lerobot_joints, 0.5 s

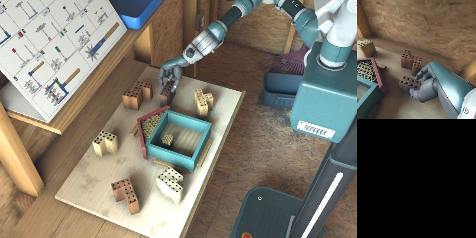R joints 100 43 -116 110 -129 36 -82, 566 -16 87, -2 46 -89, 100 4 0, 12, tips 15 28 124, 15 66 125, 6 44 72, -10 41 64, -21 39 58. Torso joints 668. Base. Camera 116 899 1077, 27 -60 -75, -92 -40 -1
{"j1.pos": 100.1, "j2.pos": 43.1, "j3.pos": -116.0, "j4.pos": 109.9, "j5.pos": -128.7, "j6.pos": 35.8, "j7.pos": -82.2, "grip.pos": 13, "thumb_x.pos": 15.4, "thumb_y.pos": 27.8, "thumb_z.pos": 124.3, "index_x.pos": 15.4, "index_y.pos": 66.0, "index_z.pos": 125.2, "middle_x.pos": 6.3, "middle_y.pos": 43.9, "middle_z.pos": 72.2, "ring_x.pos": -10.1, "ring_y.pos": 40.6, "ring_z.pos": 64.1, "little_x.pos": -21.5, "little_y.pos": 39.0, "little_z.pos": 58.2, "t1.pos": 668.3, "forward.pos": 0.0, "left.pos": 0.0, "turn_left.pos": 0.0}

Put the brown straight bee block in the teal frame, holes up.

{"j1.pos": 101.6, "j2.pos": 43.4, "j3.pos": -115.9, "j4.pos": 110.5, "j5.pos": -126.8, "j6.pos": 36.3, "j7.pos": -83.1, "grip.pos": 0, "thumb_x.pos": 18.4, "thumb_y.pos": 58.0, "thumb_z.pos": 112.6, "index_x.pos": 20.4, "index_y.pos": 37.0, "index_z.pos": 113.2, "middle_x.pos": 6.3, "middle_y.pos": 44.0, "middle_z.pos": 66.6, "ring_x.pos": -9.9, "ring_y.pos": 40.6, "ring_z.pos": 58.6, "little_x.pos": -21.0, "little_y.pos": 39.8, "little_z.pos": 53.6, "t1.pos": 668.3, "forward.pos": 0.0, "left.pos": -0.1, "turn_left.pos": 0.0}
